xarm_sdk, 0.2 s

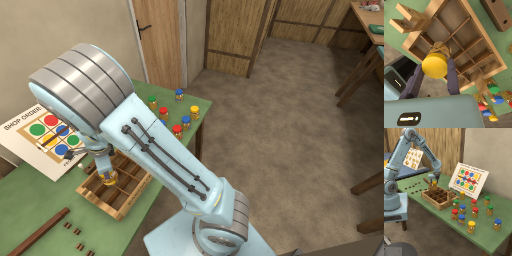R 463 230 174, 2 21 -98, 100 -7 0, 46. Base. Camera 5 140 751, 55 -38 -75, -57 -82 0
arm.set_servo_cartesian([463.1, 230.1, 174.1, 179.8, -12.3, 86.1])
arm.set_gripper_position(545)
base.move(0.0, 0.0, 0.0)

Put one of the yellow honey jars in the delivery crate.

arm.set_servo_cartesian([457.6, 268.9, 172.2, 179.6, -12.5, 89.3])
arm.set_gripper_position(430)
base.move(0.0, 0.1, 0.0)
